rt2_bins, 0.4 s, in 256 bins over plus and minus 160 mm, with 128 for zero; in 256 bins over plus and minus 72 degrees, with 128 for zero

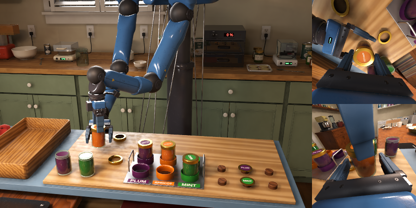R 608 253 91, 57 81 -14, 82 -57 3, 86. L 603 250 147, 5 1 -100, 31 95 2, 59. Base. Camera 1239 1386 731, -60 -71 -36, -76 65 -2

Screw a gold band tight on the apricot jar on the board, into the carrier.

0 129 129 128 128 128 128 22 128 128 128 128 128 128 120 128 128 128
